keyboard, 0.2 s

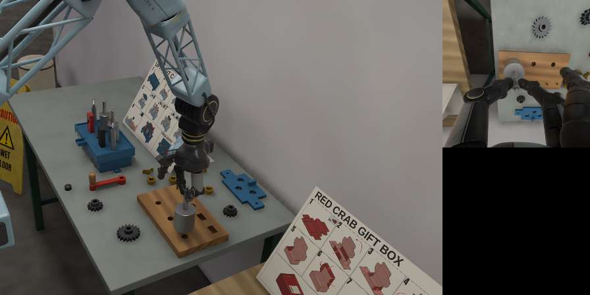R -19 784 1045, -4 100 6, -54 -7 84, 6, tips 0 -17 175, 30 95 176, 0 13 178, -30 95 176. Base. Camera 973, 5 52 85, 100 -10 0

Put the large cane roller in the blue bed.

> a15 r23 w18 x6
